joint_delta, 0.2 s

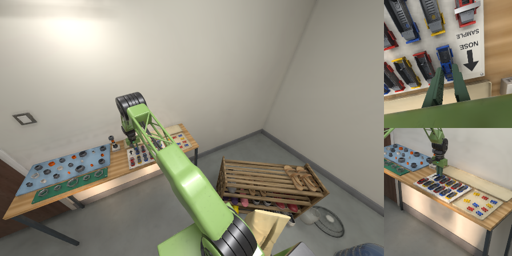R joints -15 66 76 0 38 15, 997 243 41, 0 0 -100, 1 100 0, 19. Torso joints 816. Base. Camera 17 155 930, 71 -36 -61, -45 -89 0

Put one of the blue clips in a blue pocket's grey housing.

R500501500500499495496
